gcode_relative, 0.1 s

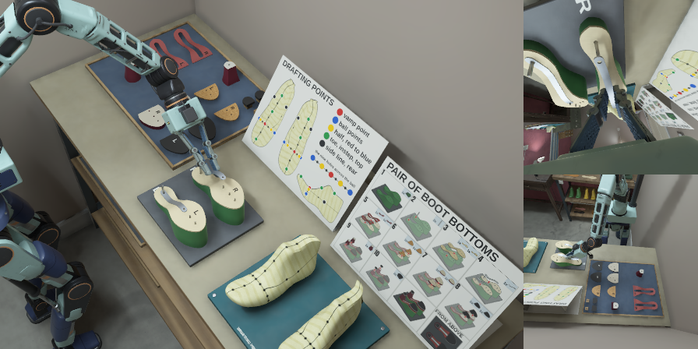R 521 -374 124, 0 -74 -68, 100 0 0, 14. Base. Camera 8 -1260 1323, 39 50 -77, 79 -61 1

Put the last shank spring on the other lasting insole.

G91 G1 X0.1 Y-0.2 Z-3.0 A0.0 B0.0 C0.0 S0.2
